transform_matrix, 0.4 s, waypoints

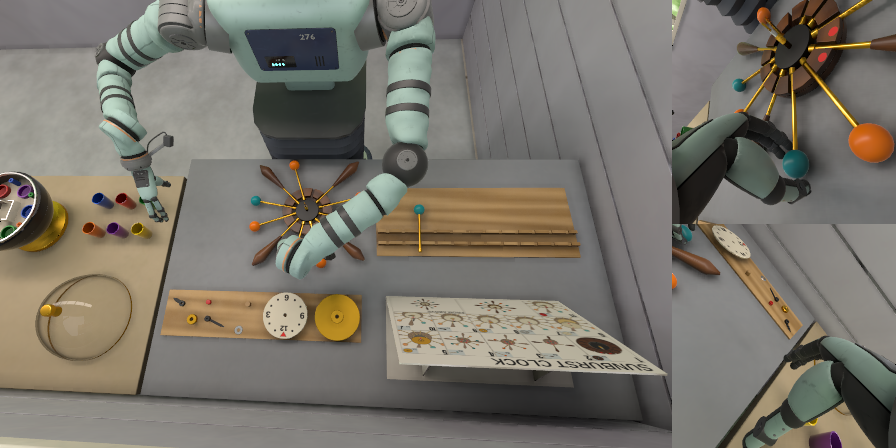R 380 -363 840, 0 -1 -100, 99 11 0, 81, tips 13 -10 103, 18 89 104, 3 90 105. L 518 -33 763, 29 -6 -96, 82 53 21, 37, tips 13 -15 105, 20 -64 106, 5 -64 106. Base. Camera 731 146 1619, -35 -7 -93, -4 100 -6
right matrix: -0.110 0.994 -0.002 0.380 0.994 0.110 -0.005 -0.363 -0.005 -0.003 -1.000 0.840; gripper: 0.081; thumb: 0.013 -0.010 0.103; index: 0.018 0.089 0.104; middle: 0.003 0.090 0.105
left matrix: -0.495 0.820 0.287 0.518 0.844 0.532 -0.064 -0.033 -0.205 0.210 -0.956 0.763; gripper: 0.037; thumb: 0.013 -0.015 0.105; index: 0.020 -0.064 0.106; middle: 0.005 -0.064 0.106
base: 0.000 0.000 0.000

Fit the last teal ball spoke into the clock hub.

right matrix: -0.110 0.994 0.004 0.380 0.994 0.110 -0.002 -0.363 -0.002 0.004 -1.000 0.840
left matrix: -0.420 0.866 0.272 0.510 0.885 0.457 -0.089 -0.017 -0.202 0.203 -0.958 0.804; gripper: 0.038; thumb: 0.012 -0.015 0.105
